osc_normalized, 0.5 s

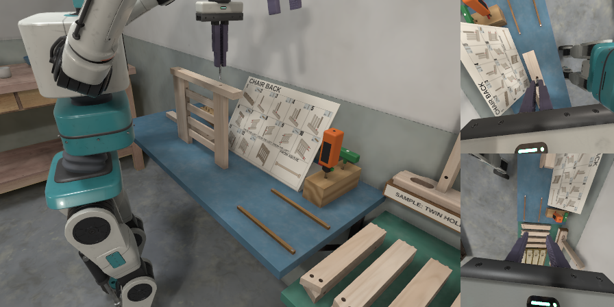R 447 -351 540, 17 -14 -98, 96 23 14, 48. L 420 -51 372, 0 0 -100, -100 -8 0, 8. Base. Camera 97 -910 563, 34 81 -49, 92 -38 1

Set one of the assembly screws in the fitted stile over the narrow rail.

[0.000, 0.000, 0.000, 0.000, 0.000, 0.000, 0.25, 0.014, 0.005, -0.094, 0.000, 0.000, 0.000, 1.00, 0.000, 0.000, 0.000]
